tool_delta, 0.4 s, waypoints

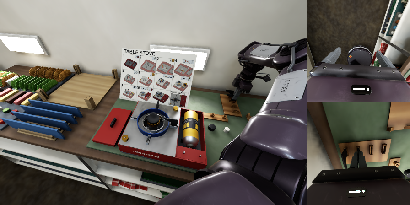R 477 478 558, -1 100 0, -23 0 -97, 3. L -539 375 -102, 0 100 -1, 16 1 99, 110. Base. Head -36 43. Camera 538, 0 68 73, 100 0 0

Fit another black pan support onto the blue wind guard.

R494503452500500495497 L500500500 B500500500
